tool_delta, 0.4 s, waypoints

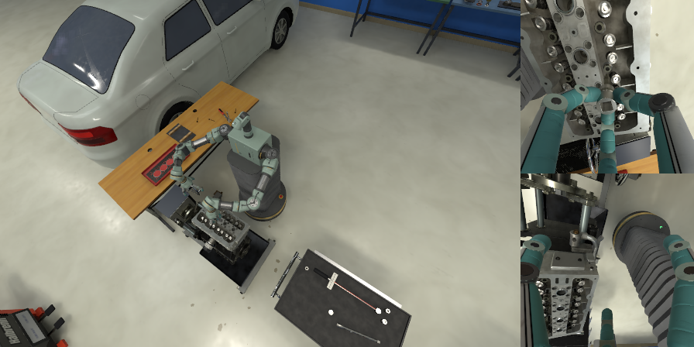R -653 1484 743, 14 99 6, 75 -14 65, 142, tips 0 -81 147, 70 41 147, -70 40 147. L -457 1497 487, -10 98 -15, -25 -17 -95, 16, tips 0 16 145, 15 -9 145, -13 -7 144. Base. Camera 2515, -7 87 49, 100 9 0

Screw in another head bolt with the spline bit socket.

R500500500500500500500t500500500i501500500m499501500 L427474490500500500485t500477487i471518478m527514480 B500500500
